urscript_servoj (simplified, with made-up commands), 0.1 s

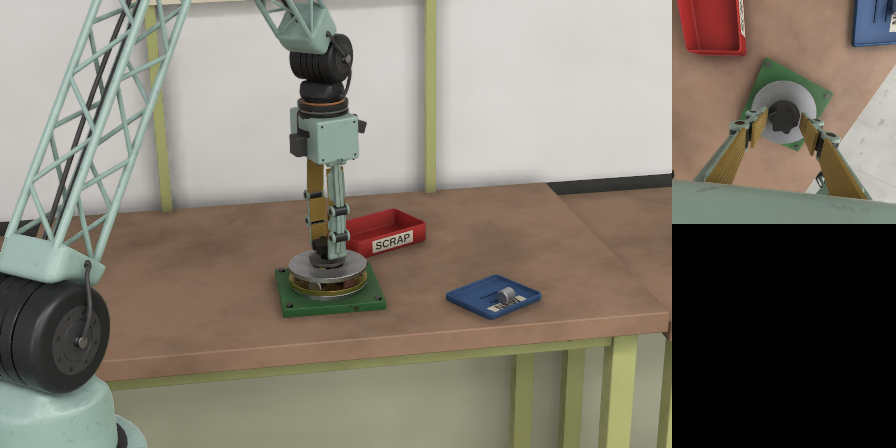R joints -1 33 106 0 41 34, 763 16 109, 0 0 -100, -54 -84 0, 65. Torso joints 226. Base. Camera -859 -988 871, 80 48 -36, 51 -86 -3
servoj([-0.0222, 0.5751, 1.8508, 0.0010, 0.7183, 0.5946])
rq_move(161)
set_torso([0.226])
set_base([0.000, 0.000, 0.0000])

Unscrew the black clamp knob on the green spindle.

servoj([-0.0221, 0.5752, 1.8507, 0.0014, 0.7183, 0.6991])
